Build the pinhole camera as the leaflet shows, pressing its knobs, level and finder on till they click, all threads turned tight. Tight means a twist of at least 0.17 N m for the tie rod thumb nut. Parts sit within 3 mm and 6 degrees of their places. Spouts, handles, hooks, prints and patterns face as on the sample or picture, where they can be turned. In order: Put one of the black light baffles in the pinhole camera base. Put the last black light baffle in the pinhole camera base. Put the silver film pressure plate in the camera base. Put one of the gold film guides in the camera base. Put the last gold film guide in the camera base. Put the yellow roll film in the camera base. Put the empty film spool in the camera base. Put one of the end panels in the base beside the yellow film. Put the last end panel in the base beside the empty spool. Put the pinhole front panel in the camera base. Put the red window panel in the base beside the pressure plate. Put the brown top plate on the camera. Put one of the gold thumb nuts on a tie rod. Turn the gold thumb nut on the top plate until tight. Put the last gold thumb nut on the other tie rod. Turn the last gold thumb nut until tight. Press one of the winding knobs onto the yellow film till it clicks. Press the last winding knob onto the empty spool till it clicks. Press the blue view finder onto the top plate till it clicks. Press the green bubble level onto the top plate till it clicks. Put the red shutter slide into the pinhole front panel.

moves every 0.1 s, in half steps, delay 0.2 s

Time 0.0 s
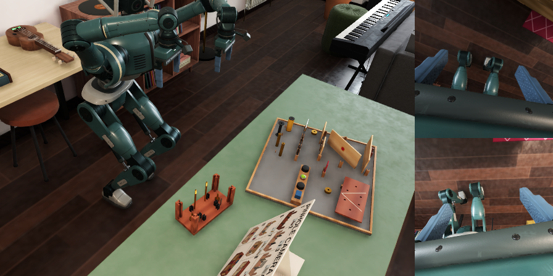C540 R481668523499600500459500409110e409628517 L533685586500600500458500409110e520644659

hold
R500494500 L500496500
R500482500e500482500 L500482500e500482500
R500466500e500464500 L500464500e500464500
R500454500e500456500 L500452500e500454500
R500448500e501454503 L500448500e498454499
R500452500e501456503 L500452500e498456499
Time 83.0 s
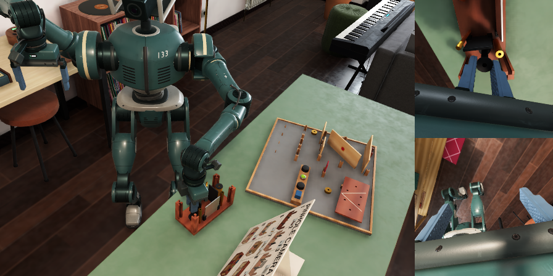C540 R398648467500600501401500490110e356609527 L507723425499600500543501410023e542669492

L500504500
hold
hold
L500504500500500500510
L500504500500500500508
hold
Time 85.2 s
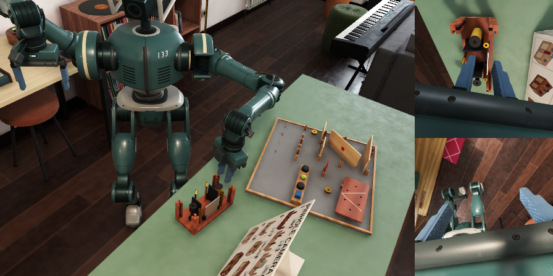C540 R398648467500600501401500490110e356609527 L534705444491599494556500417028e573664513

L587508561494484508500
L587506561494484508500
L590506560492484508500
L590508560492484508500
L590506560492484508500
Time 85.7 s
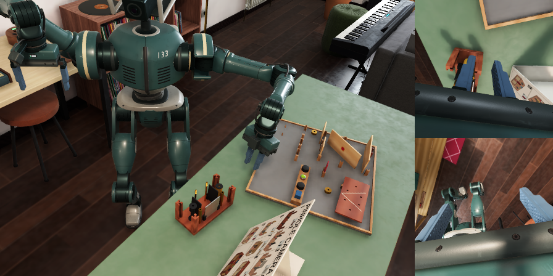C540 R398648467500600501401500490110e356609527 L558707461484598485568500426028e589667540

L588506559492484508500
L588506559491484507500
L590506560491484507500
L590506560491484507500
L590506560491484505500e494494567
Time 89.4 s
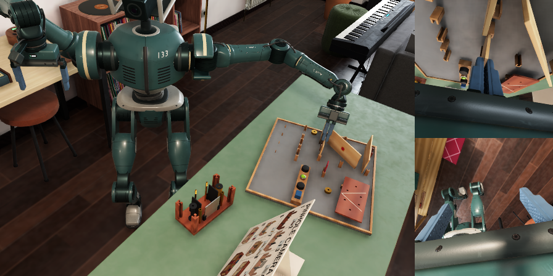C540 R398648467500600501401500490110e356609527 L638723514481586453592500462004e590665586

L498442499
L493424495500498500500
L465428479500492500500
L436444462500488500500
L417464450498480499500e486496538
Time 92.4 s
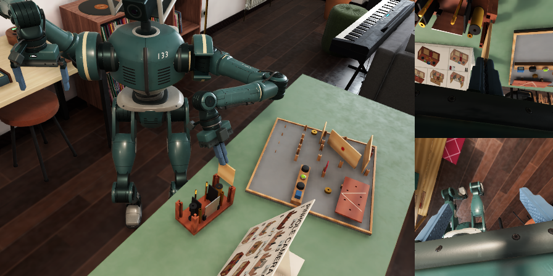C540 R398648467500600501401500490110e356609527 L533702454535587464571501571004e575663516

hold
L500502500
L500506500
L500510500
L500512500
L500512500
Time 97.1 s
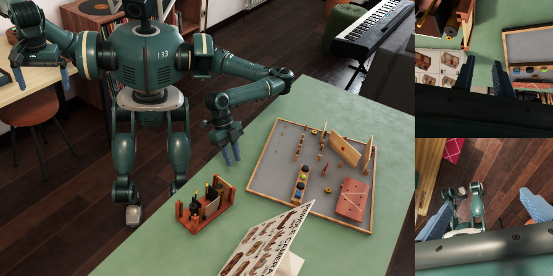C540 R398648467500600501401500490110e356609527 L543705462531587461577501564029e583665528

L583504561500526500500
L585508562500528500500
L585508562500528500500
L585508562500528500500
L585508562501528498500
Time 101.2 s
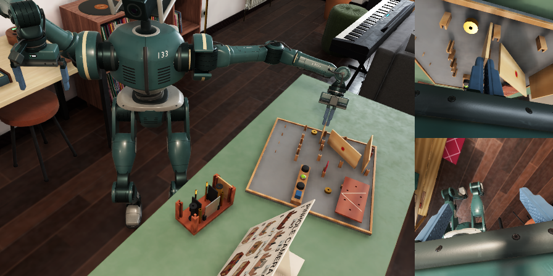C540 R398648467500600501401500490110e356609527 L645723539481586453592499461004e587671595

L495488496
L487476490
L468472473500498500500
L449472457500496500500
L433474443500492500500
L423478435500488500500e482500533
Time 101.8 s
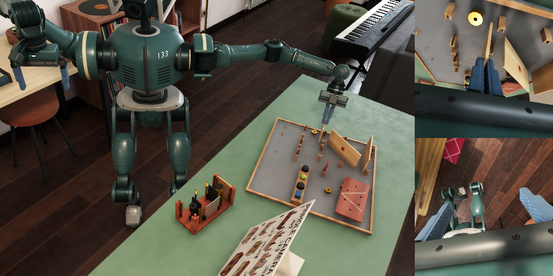C540 R398648467500600501401500490110e356609527 L642719536481586453593499462004e586670598

L418480431500484500500e484500528
L418482431499480502500e491498516
L418484431499478502500e493496512
L420484432500478500500e498492504
L420484433500478500500e505486493
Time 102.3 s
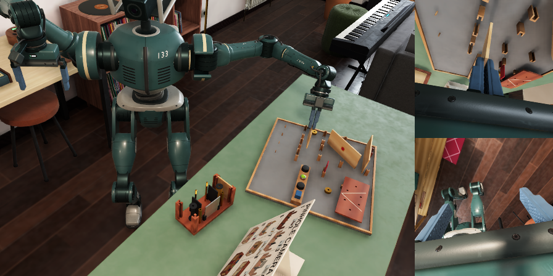C540 R398648467500600501401500490110e356609527 L621713519488586451597499474004e582669605

L418484433499478502500e510490481
L418484433499478502500
L418484431499478502500
L418484433500476500500
L420482433500476500500
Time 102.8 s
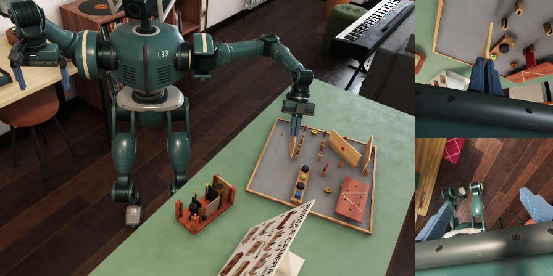C540 R398648467500600501401500490110e356608527 L599708501498586449600499494004e583667602

L420484433499478502500
L418484433499478502500
L418484433500476500500
L420484433500476500500
L420484433499478502500
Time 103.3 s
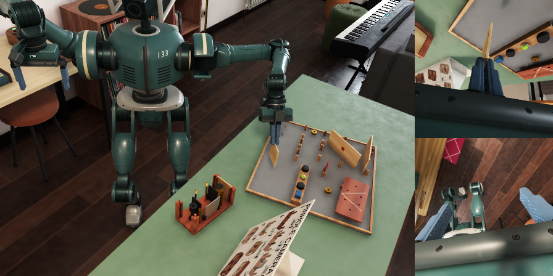C540 R398648467500600501401500490110e356608527 L577704483507586450599500515004e591664583

L420484433499478502500
Re500502500 L420484433500476500500e483496367
L417484435500476500500
L417482435498478499500
L417484435498478499500
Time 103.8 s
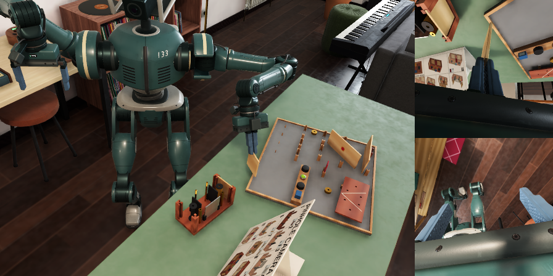C540 R398648467500600501401500490110e356609527 L555700465517587453593501536004e591665549

L417484435500478500500
L417484435500478500500
L417484435499478502500e419478405
L417484435499480502500e409478412
L417486435498482499500
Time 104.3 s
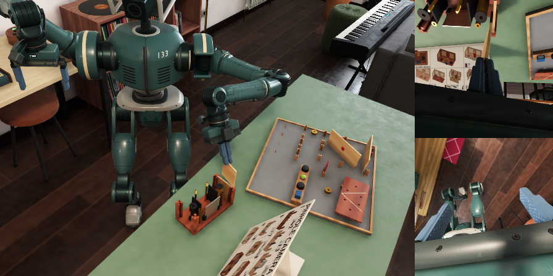C540 R398648467500600501401500490110e356609527 L532695447527587458584500555004e576662516

L417494435498482499500
L422504439498486499500
L430514444500492500500
L448526459500496500500
L466536473
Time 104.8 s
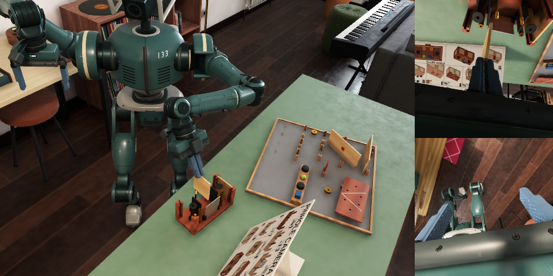C540 R398648467500600501401500490110e356609527 L510693429534587463573501569004e550658496

L483536484497500501500
L494528493
L498514499
hold
hold
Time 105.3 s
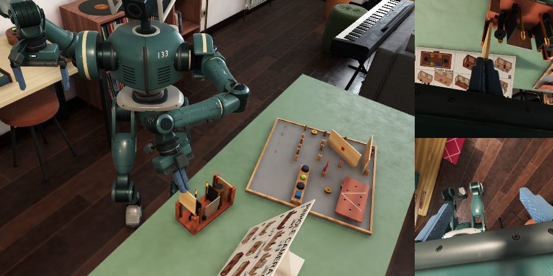C540 R398648467500600501401500490110e356609527 L502701422535586464571501571004e540662491

hold
L502504501
L502506501502500501500
L500510500
L500510500
L500512500
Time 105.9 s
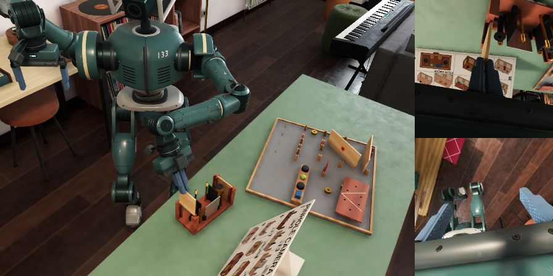C540 R398648467500600501401500490110e356609527 L502702423534587464571501570004e540662491

L500510500
hold
hold
hold
L500508500
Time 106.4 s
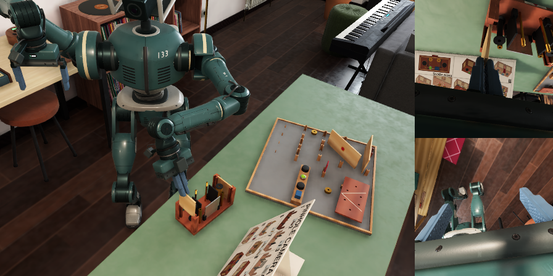C540 R398648467500600501401500490110e356609527 L502705423534587464571501570004e540664491

L500522500
L500536500
L500544500
L500548500
L500546500
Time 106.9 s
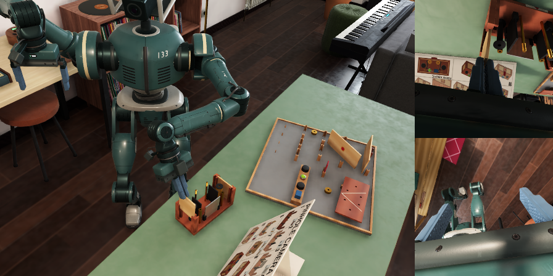C540 R398648467500600501401500490110e356609527 L502709423534587464571501570004e540666491

L500540500
L500532500
L500522500
L500512500
L500506500
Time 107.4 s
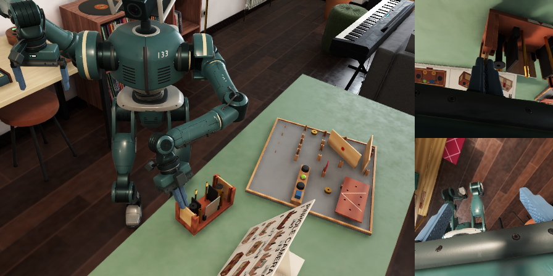C540 R398648467500600501401500490110e356609527 L502720423534587464571501570004e540671491

hold
hold
L500502500500500500510
L500502500500500500506
hold
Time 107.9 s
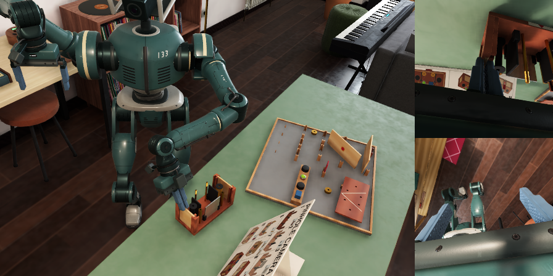C540 R398648467500600501401500490110e356609527 L502722423534587464571501570004e540672491

L500500500
hold
hold
hold
hold
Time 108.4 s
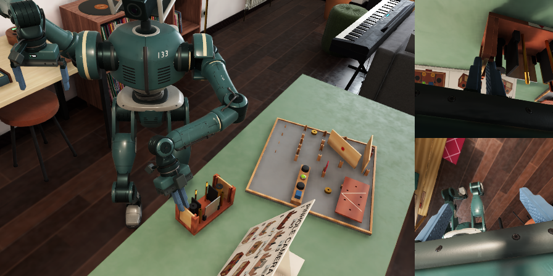C540 R398648467500600501401500490110e356609527 L502722423534587464571501570009e540672491

L500490500
L500478500
L500462500
L500450500
L500450500
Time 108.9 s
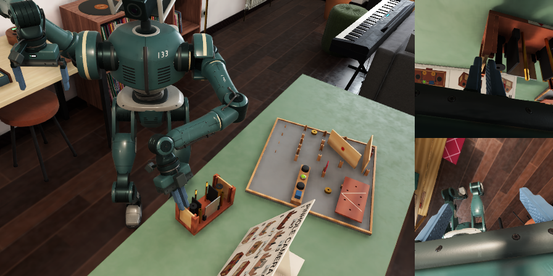C540 R398648467500600501401500490110e356609527 L502720423534587464571501570009e540671491

L500458500
L500470500
L501480498
hold
L500498500
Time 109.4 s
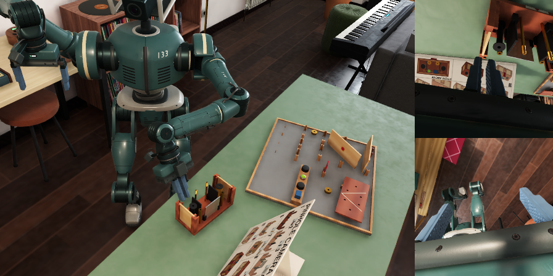C540 R398648467500600501401500490110e356609527 L502708423534587464571501570009e540666491

hold
hold
B499502497
B498507487
B495514473
B493521460
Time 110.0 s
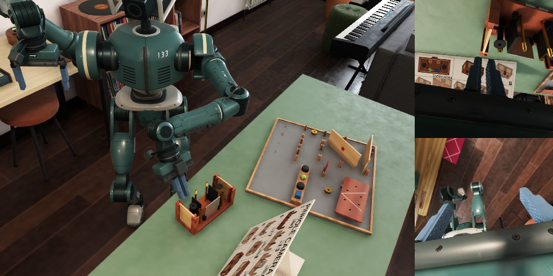C540 R397648468500600501400500490110e356609527 L501707422534587464571501570009e540665491

B492527450
B491531442
B490534438
B490534437
B491532439
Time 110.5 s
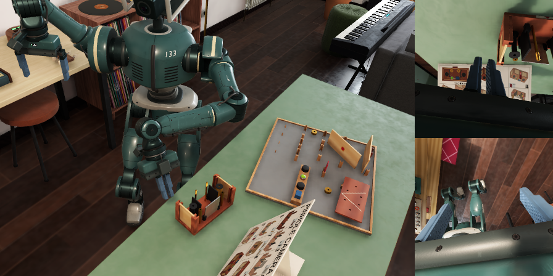C540 R393648485500600501400500508110e362609548 L488707422527587458583501556009e538665484

B492528446
B493523456
B495517467
B497510481
hold
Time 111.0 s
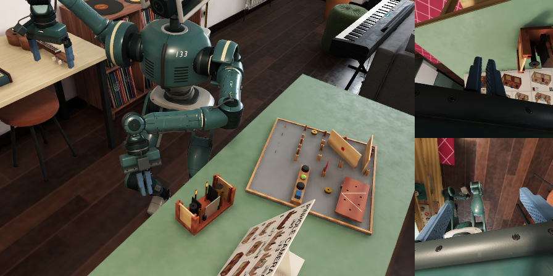C540 R393648505500600501404500528110e375609574 L472707424519587454592501539009e534665474

hold
L507490503500500500520 B500500500
L520482509
L549480518500496500500
L573486529502492501500
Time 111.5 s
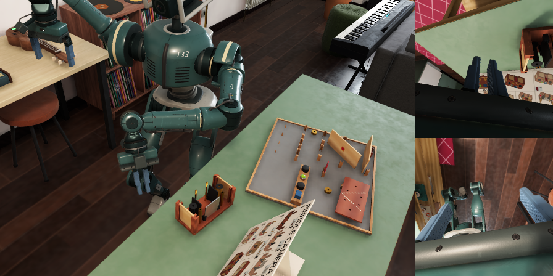C540 R392648507500600501405500530110e378609578 L472706425518587453593501537018e533665472

L592494534504486502500
L603500539504480502500e593492511
L606502543506474502500e594474518
L605504544507468503500e586468523
L603506544509464504500e582472528
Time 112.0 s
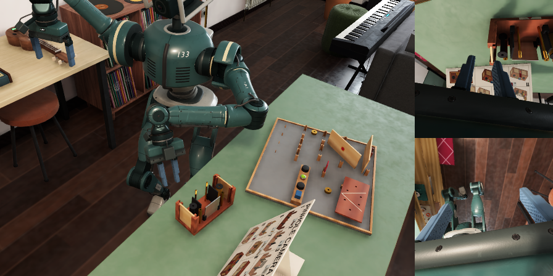C540 R393648507500600501405500530110e378609578 L494704434522588457588502547029e553663473

L604506542508462506500e584484533
L602506541507462505500e582496537
L601508543507462505500e578504542
L599506542507462505500
L599504542506464507500
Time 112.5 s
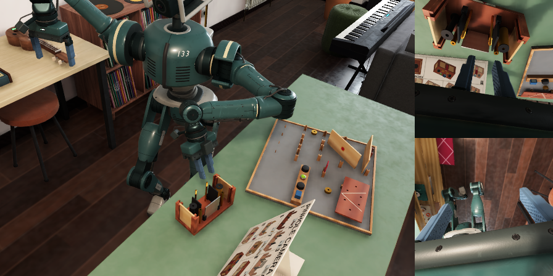C540 R393648507500600501405500530110e378608578 L522705445529591471568502574029e576658482

L598504539504464506500
L598506539504464506500
L598506541504464506500
L598506541504462506500
L598506539503462508500
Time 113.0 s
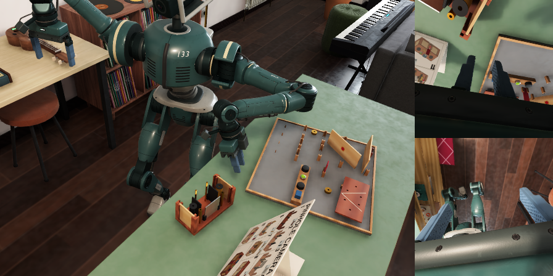C540 R393648507500600501405500530110e378609578 L549707456530594486539502592029e596661497

L598506539503464508500
L596506540501464507500
L597506539500464506500
L597506539500464506500
L597506539500464506500
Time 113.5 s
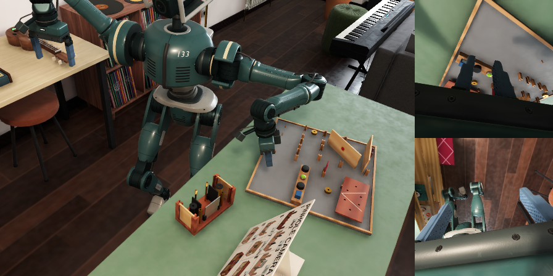C540 R393648507500600501405500530110e378609578 L575708467526597497505502600029e611665521

L597506539499464508500e515514582
L597504539499464508500e509518576
L595506538499464508500e506506568
L595506538498464506500e503484564
L597504537496464505500e501478559
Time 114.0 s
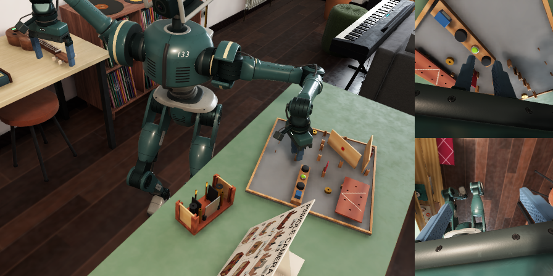C540 R393648507500600501405500530110e378609578 L601710477518598504471502596029e617668544

L596504536495464507500
L596506536495464507500
L596506536496464505500
L596504536496462505500
L596504536494464504500e497508516
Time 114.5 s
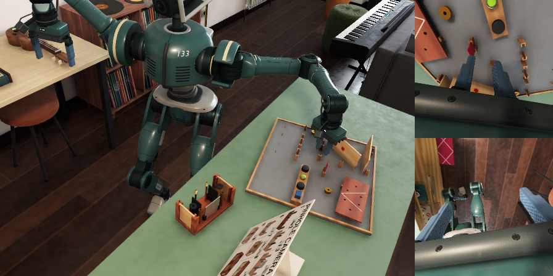C540 R393648507500600501405500530110e378608578 L628712487509599505440502580029e616665559

L597506537494464504500
L597506539494464504500
L597504537492468503500
L599506538493472501500
L596508536496478500500e502502468
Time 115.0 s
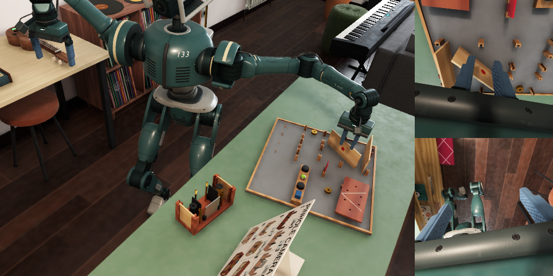C540 R393648507500600501405500530110e378609578 L654713497503600501417501555029e616666562

L588510533497484501500e505504458
L574514525
L557516520501496498500
L537518511
L519516506
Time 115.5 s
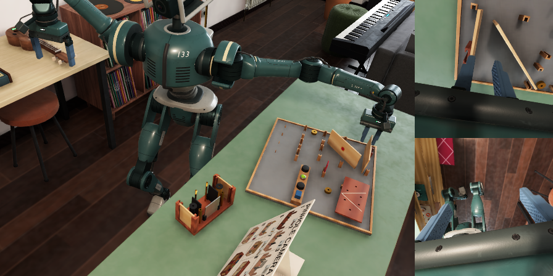C540 R393648507500600501405500530110e378609578 L677716506501600498409501541029e617666554

L507510499
hold
hold
hold
L501506498500500500488
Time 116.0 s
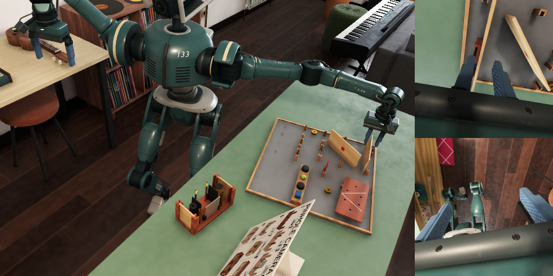C540 R393648507500600501405500530110e378609578 L681719507502600499409502541029e617666549

L500514496499502502500
L500522494
L500524496
L501518498
L500512500
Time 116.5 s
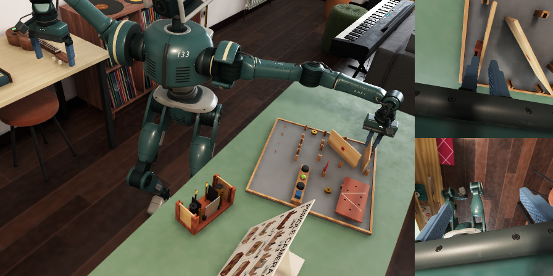C540 R393648507500600501405500530110e378609578 L681722507501600498409501542017e617667547

hold
hold
hold
L500500500500500500483
hold
hold
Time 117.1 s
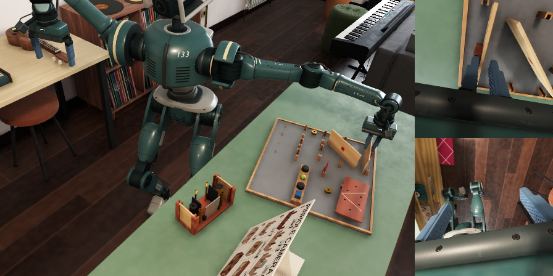C540 R393648507500600501405500530110e378609578 L681724506501600498409501542017e617668547

hold
hold
hold
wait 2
L500484500
L500466500
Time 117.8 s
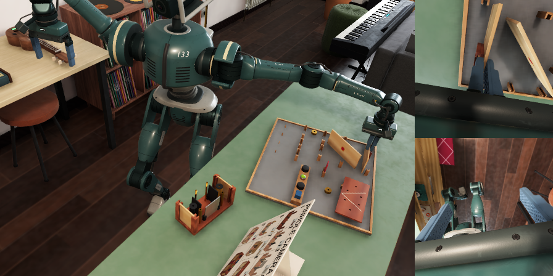C540 R393648507500600501405500530110e378609578 L681724506501600498409501542004e617668547

L500442500
L498422499500502500500
L487408495500508500500e500478500
L472404490500516500500
L455418483500524500500
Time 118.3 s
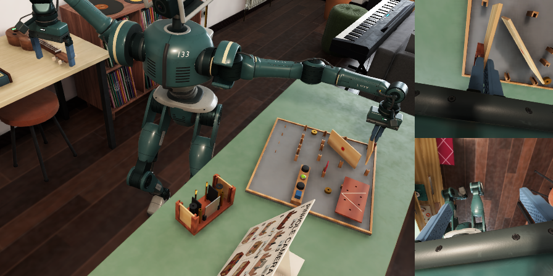C540 R393648507500600501405500530110e378609578 L681710506501600498410501543004e617664547

L440438477500532500500e496474540
L435462475500536500500e495470543
L436482477502538501500e493468538
L440494477499538502500e493472532
L442498478499538502500e497488523
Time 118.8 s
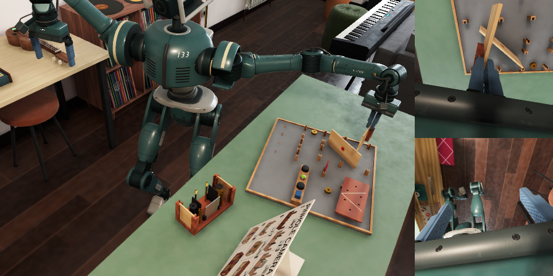C540 R393648507500600501405500530110e378609578 L667693501502600498424502565004e616657554

L442500478500538500500
L442500478500536500500e498494514
L444500478499536502500e495480511
L444500478501536503500e495484507
L442500478502538501500e499498502
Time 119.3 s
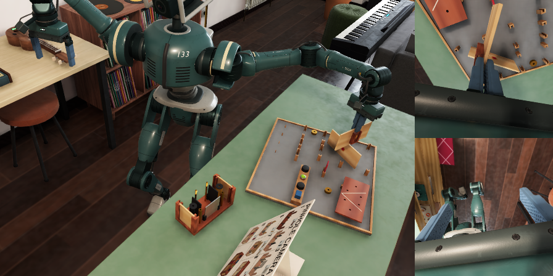C540 R393648507500600501405500530110e378609578 L651693495501600498451502587004e615654560

L444498478500538500500
L444498478500536500500
L444498478500536500500
L442500478500536500500
L441500480499536502500
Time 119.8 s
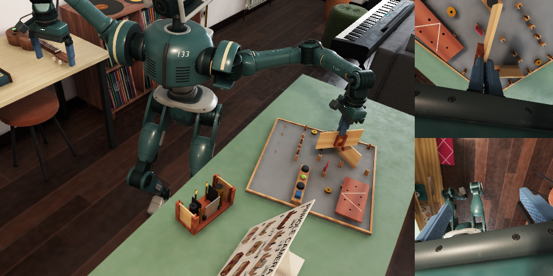C540 R393648507500600501405500530110e378609578 L636692489501600499484502599004e615652561

L441498480499538502500
L444498478500538500500
L444500478502536501500
L444500478502536501500e500490480
L442498478500536500500e500494478
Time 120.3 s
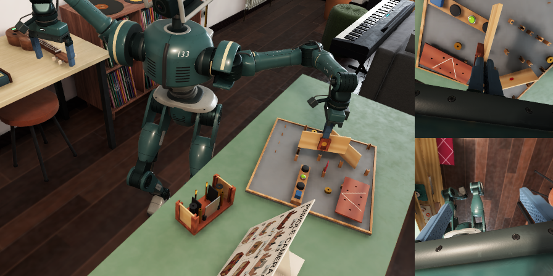C540 R393648507500600501405500530110e378609578 L620692483500600498519502598004e615652559

L441498480500536500500
L444500478499536502500
L444500478499538502500
L444498478500538500500
L441498480500536500500
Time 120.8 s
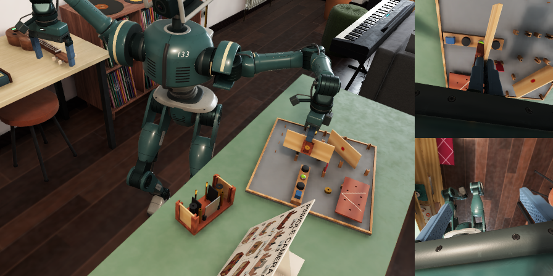C540 R393648507500600501405500530110e378609578 L604692478500600499552501586004e616652552

L442500478502536501500
L444500478502536501500
L444500478500536500500
L441500480500536500500
L441498480499536502500
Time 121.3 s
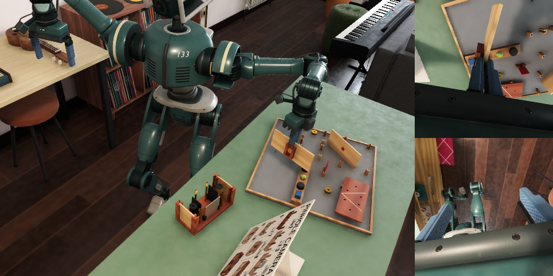C540 R393648507500600501405500530110e378609578 L589692472499600499578501563004e616656541

L444498478499538502500
L444500478500538500500
L442500478500536500500
L441500480500536500500
L443498480500536500500
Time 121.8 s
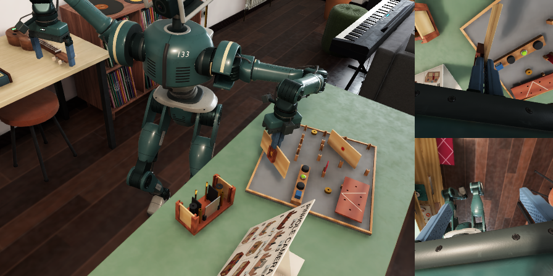C540 R393648507500600501405500530110e378609578 L573692466499600499595501532004e613662527

L444498478500536500500
L442500478499536502500e471516444
L442500478499538502500e468512447
L444500478500538500500e467506449
L444500478500536500500e467504454
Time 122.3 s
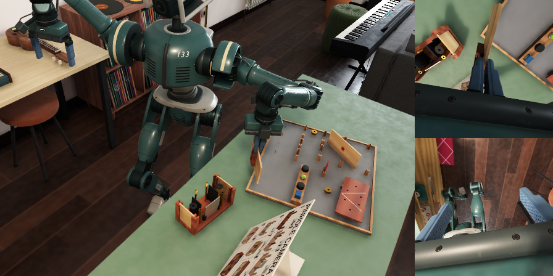C540 R393648507500600501405500530110e378609578 L557691461499600499600501498004e606668511

L442498478500536500500e467498456
L442500478500536500500e464496457
L442500478499536502500e461494458
L442500478499536502500e464488463
L438498478500536500500e464478463
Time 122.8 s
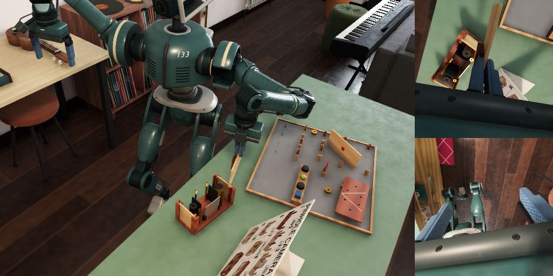C540 R393648507500600501405500530110e378609578 L542691455499600500593501464004e597669498

Re497500501 L428500474500538500500e454468461
L420504468500536500500e447466460
L416514467497528501500e444460463
L422524469497520501500e448470469
L446536479499510502500
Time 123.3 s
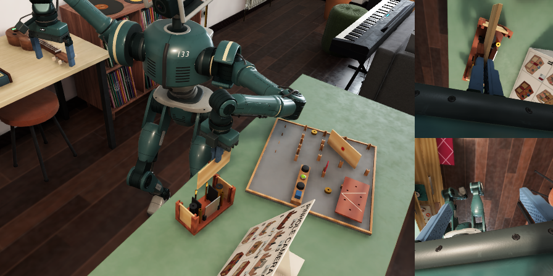C540 R393648507500600501405500530110e378609578 L522692447499600500576501435004e584662487

L472546490499504502500
L491542496
L498530499
hold
L502504501
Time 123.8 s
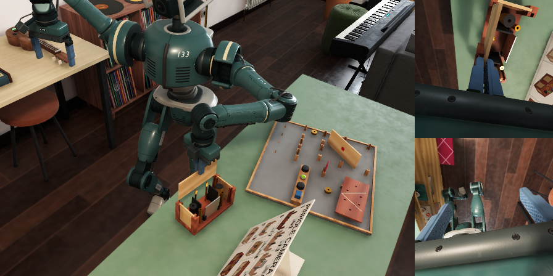C540 R393648507500600501405500530110e378609578 L512701443499600499571500430004e576661482

hold
L500500500
hold
L500502500
L500506500
L503510499
L501510498
